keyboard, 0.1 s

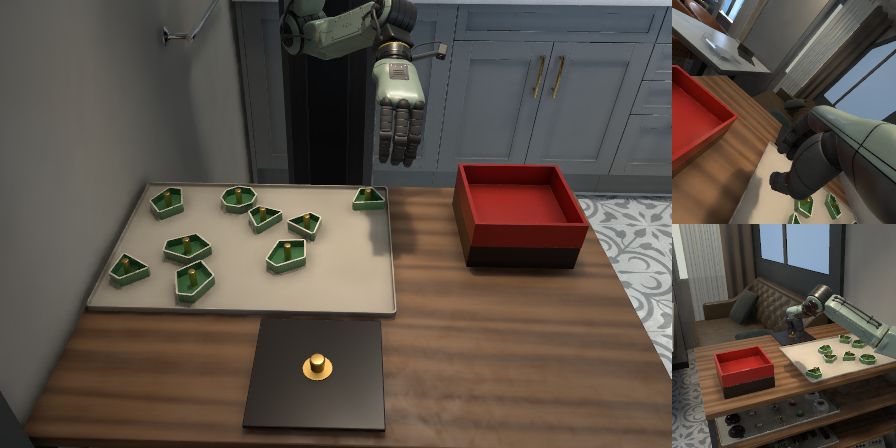R 120 535 885, -6 95 -29, 4 -29 -96, 32, tips 19 30 148, 27 82 150, 5 82 149, -16 82 145. Camera 707, 0 62 79, 100 0 0

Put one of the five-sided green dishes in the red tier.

> a3 s1 x1
